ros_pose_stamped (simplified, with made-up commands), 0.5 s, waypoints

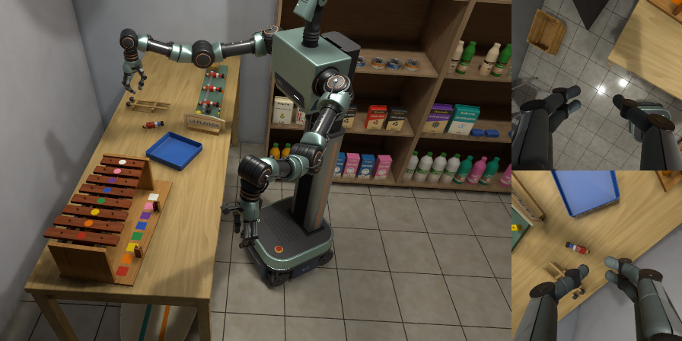R 660 -451 275, 1 0 -100, 95 30 1, 22, tips 0 -20 145, 12 19 146, -12 19 147. L 631 543 308, 19 10 -98, -8 -99 -12, 45, tips 0 32 145, 12 -31 146, -12 -31 146. Base. Camera 999 1196 1260, -39 -63 -67, -87 48 5
right_pose: {position: {x: 0.6599, y: -0.4507, z: 0.2750}, orientation: {x: 0.590, y: 0.807, z: 0.005, w: 0.005}}
right_gripper: {position: 0.0221}
right_thumb: {thumb_x: 0.0000, thumb_y: -0.0200, thumb_z: 0.1454}
right_index: {index_x: 0.0115, index_y: 0.0191, index_z: 0.1462}
right_middle: {middle_x: -0.0115, middle_y: 0.0194, middle_z: 0.1468}
left_pose: {position: {x: 0.6306, y: 0.5432, z: 0.3082}, orientation: {x: -0.993, y: 0.047, z: -0.094, w: 0.054}}
left_gripper: {position: 0.0455}
left_thumb: {thumb_x: 0.0000, thumb_y: 0.0319, thumb_z: 0.1450}
left_index: {index_x: 0.0115, index_y: -0.0308, index_z: 0.1463}
left_middle: {middle_x: -0.0115, middle_y: -0.0306, middle_z: 0.1465}
base: {forward: 0.0000, left: 0.0000, turn_left: 0.000}

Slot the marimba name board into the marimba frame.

right_pose: {position: {x: 0.6627, y: -0.4484, z: 0.2743}, orientation: {x: 0.590, y: 0.807, z: 0.002, w: 0.005}}
right_gripper: {position: 0.0222}
right_thumb: {thumb_x: 0.0000, thumb_y: -0.0200, thumb_z: 0.1453}
right_index: {index_x: 0.0115, index_y: 0.0192, index_z: 0.1462}
right_middle: {middle_x: -0.0115, middle_y: 0.0193, middle_z: 0.1469}
left_pose: {position: {x: 0.6333, y: 0.5455, z: 0.3057}, orientation: {x: -0.993, y: 0.047, z: -0.094, w: 0.053}}
left_thumb: {thumb_x: 0.0000, thumb_y: 0.0314, thumb_z: 0.1450}
left_index: {index_x: 0.0115, index_y: -0.0304, index_z: 0.1462}
left_middle: {middle_x: -0.0115, middle_y: -0.0307, middle_z: 0.1464}
base: {forward: -0.0019, left: -0.0005, turn_left: -0.011}
